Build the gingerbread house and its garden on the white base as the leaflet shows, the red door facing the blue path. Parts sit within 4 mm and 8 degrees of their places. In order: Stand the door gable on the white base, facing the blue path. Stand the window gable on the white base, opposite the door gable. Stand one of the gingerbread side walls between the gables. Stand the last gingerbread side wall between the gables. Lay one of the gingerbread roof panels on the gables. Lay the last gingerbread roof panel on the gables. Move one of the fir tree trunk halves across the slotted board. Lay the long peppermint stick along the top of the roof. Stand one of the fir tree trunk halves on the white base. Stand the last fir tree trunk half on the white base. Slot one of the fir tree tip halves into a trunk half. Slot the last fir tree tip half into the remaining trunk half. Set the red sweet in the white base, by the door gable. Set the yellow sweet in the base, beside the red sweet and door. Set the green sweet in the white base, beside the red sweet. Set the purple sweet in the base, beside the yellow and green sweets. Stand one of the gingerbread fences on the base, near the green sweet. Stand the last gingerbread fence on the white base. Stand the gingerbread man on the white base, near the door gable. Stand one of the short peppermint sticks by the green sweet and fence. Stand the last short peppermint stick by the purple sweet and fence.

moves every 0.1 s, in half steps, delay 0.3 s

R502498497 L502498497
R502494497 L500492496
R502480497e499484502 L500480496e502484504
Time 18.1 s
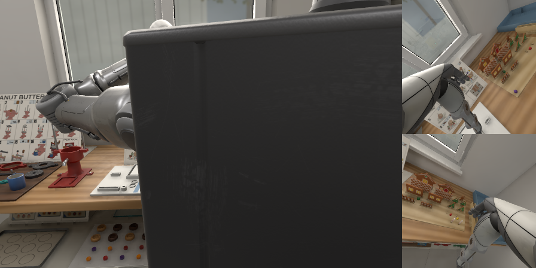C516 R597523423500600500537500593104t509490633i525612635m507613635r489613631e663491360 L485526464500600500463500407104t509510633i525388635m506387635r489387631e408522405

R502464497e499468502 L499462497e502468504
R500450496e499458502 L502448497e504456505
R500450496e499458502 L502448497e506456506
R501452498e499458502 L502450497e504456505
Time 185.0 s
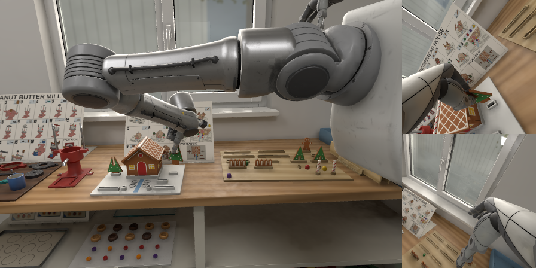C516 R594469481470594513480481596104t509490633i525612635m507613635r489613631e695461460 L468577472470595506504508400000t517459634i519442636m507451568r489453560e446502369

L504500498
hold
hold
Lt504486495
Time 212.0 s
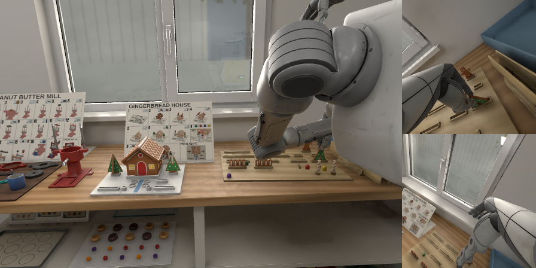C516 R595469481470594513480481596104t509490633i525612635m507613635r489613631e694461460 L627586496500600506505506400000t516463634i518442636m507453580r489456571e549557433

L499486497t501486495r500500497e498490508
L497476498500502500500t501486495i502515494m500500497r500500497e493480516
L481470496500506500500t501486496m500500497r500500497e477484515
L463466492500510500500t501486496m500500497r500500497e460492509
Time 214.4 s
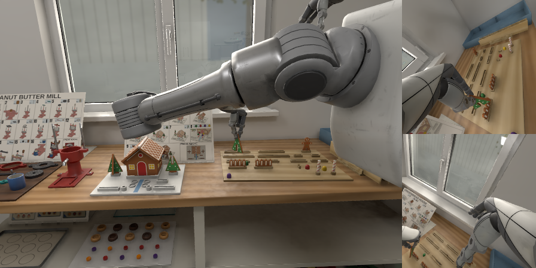C516 R595469481470594513480481596104t509490633i525612635m507613635r489613631e695461460 L528565481504600504421506438000t517461634i518443636m507451568r489454560e455523393

L394482483497530501500t501486495
L394482483497530501500t501486496i503515495
L393482485498530499500t501486496
L393484485498530499500t501486495
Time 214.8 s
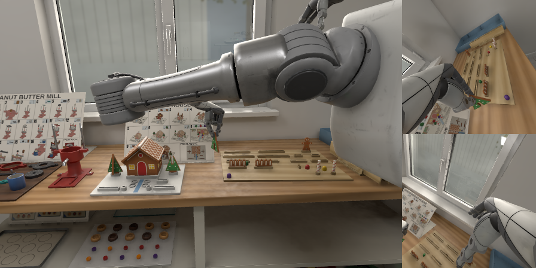C516 R595469481470594513480481596104t509490633i525612635m507613635r489613631e695461460 L508562478505600504411506454000t517461634i518443636m507451568r489454560e451515386

L395486484499530502500t501486495i501515494
L400490485499528502500t502486495
L413498486497524501500
L433508488496520502500
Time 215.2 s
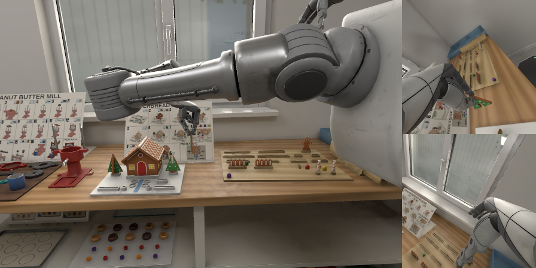C516 R594469481470594513480481596104t509490633i525612635m507613635r489613631e694461460 L485559474507600503403507475000t517461634i520444636m507451568r489454560e449511383

L465518493
L489522496
L499516497
L503506499
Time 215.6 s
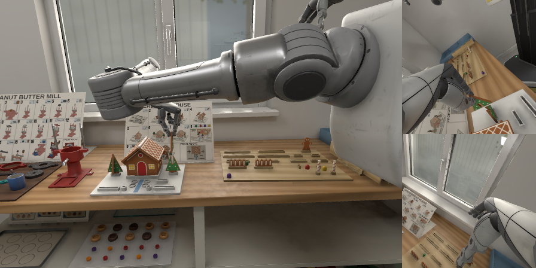C516 R594469481470594513480481596104t509490633i525612635m507613635r489613631e695461460 L468559472507600501401507491000t517461634i518444636m507451568r489454560e450511387

hold
L504500498
hold
hold
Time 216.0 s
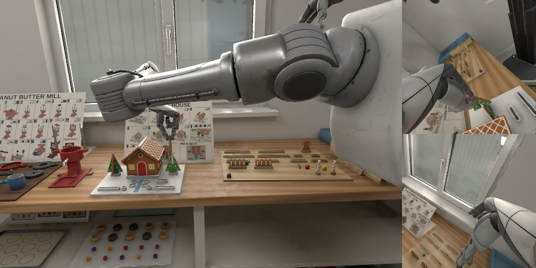C516 R595469481470594513480481596104t509490633i525612635m507613635r489613631e695461460 L467562472506600500401506491000t517461634i518444636m507451568r489454560e451513388

L501496498
hold
L503498499501500498500
hold
L504498498500500496500
L505498499499500495500
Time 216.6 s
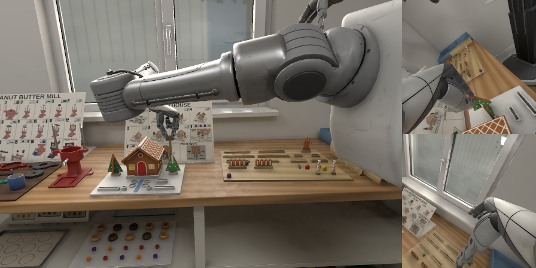C516 R595469481470594513480481596104t509490633i525612635m507613635r489613631e695461460 L467563472506600500401506491000t517461634i518444636m507451568r489454560e451513387

L504502500499500495500
L503510499
L502516497
L502522497
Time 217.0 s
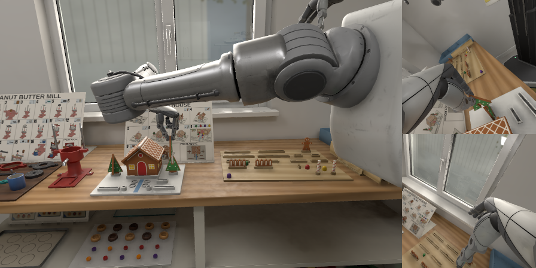C516 R595469481470594513480481596104t509490633i525612635m507613635r489613631e695461460 L467563472509600500401509491000t517461634i518444636m507451568r489454560e451513388

L502522497e505510508
L504520498e504504509
L503514499e505506508
L503506499
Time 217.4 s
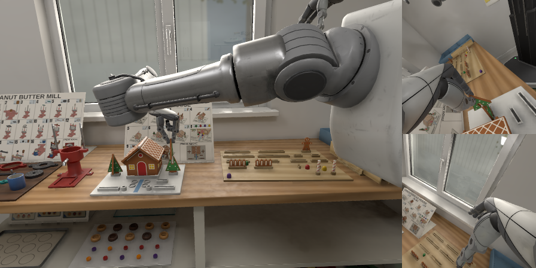C516 R595469481470594513480481596104t509490633i525612635m507613635r489613631e695461460 L467567472510599500401510491000t517461634i518444636m507451568r489454560e452516388

hold
L502498497
hold
Lt502486495i503514495
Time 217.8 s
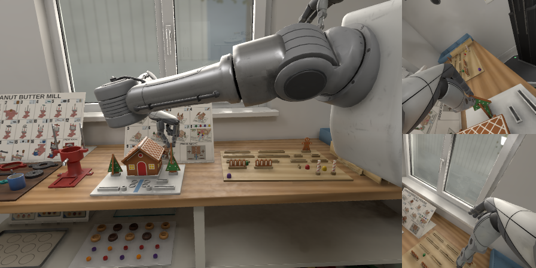C516 R595469481470594513480481596104t509490633i525612635m507613635r489613631e695461460 L467570472510599500401510491000t517461634i518444636m507451568r489454560e452516389

hold
Lt501485495
Lt502486495
L505498499
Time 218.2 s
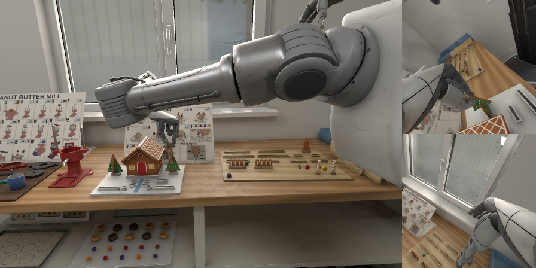C516 R595469481470594513480481596104t509490633i525612635m507613635r489613631e695461460 L467570472510599500401510491000t517461634i518444636m507451568r489454560e452516389

L508498498
hold
hold
hold
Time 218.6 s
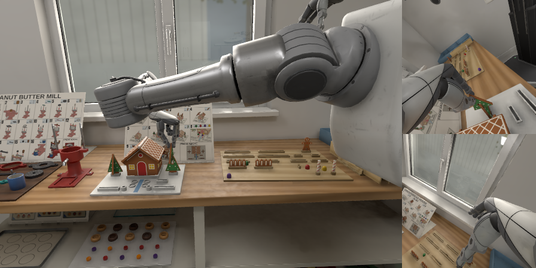C516 R595469481470594513480481596104t509490633i525612635m507613635r489613631e695461460 L467570472510599500401510491000t517460634i520443636m507451568r489454560e452516389

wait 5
L501496498500498500500
L501496498501496498500
L501498498501496498500
L504498498501496498500
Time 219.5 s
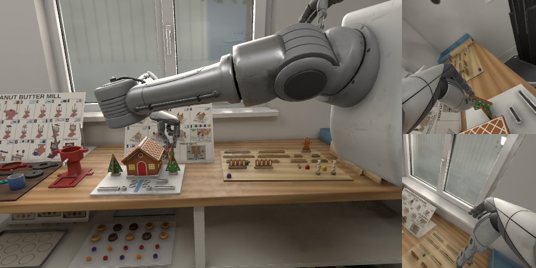C516 R595469481470594513480481596104t509490633i525612635m507613635r489613631e695461460 L468570472510599500401510491000t517460634i520443636m507451568r489454560e452517389

L504498498501496498500
L501496498501496498500t504486495i500515494
L501496498501496498500t504486495
L501498498501496498500t505486495
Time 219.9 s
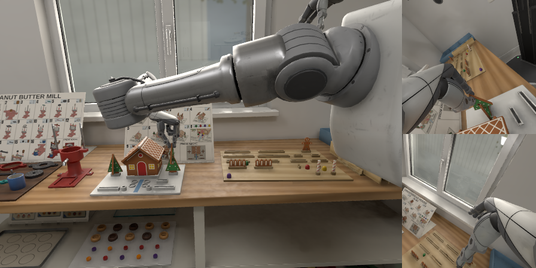C516 R595469481470594513480481596104t509490633i525612635m507613635r489613631e695461460 L468570472512599501401512488000t517460634i520443636m507451568r489454560e452517388

L501498498500496500500t504486495i502514495
L501498498500496500500t504486495
L504498498501496498500t504486495
L502498497501494498500t504487495
